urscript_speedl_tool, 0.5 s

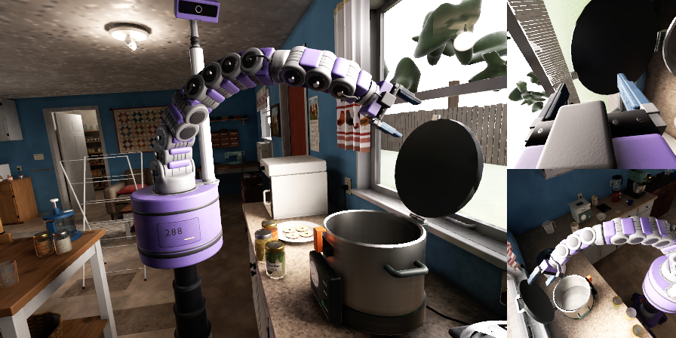R 436 7 745, 84 53 9, -53 84 -5, 94. Base. Camera 568, -1 16 99, 100 7 0

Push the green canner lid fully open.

speedl(in_tool([-0.001, 0.059, -0.130, 0.00, 0.00, 0.00]), a=5)
rq_move(1)
set_base([0.000, 0.000, 0.000])
